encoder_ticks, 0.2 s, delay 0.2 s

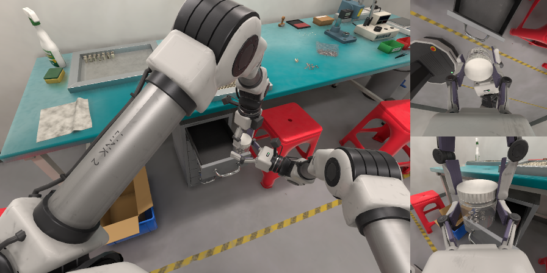R joints 90 -18 63 -68 79 25, 620 133 731, 12 99 0, 99 -12 0, 76. L joints 125 -17 82 15 -42 69, 619 119 781, 0 0 -100, 91 -41 0, 56. Torso joints 516. Camera 128 35 1327, 60 29 -74, 43 -90 0
3073,1849,2760,1271,2949,2334,76,3474,1857,2985,2213,1565,2834,56,516

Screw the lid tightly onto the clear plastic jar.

3074,1849,2762,1271,2948,2334,36,3474,1857,2984,2213,1565,2834,46,516
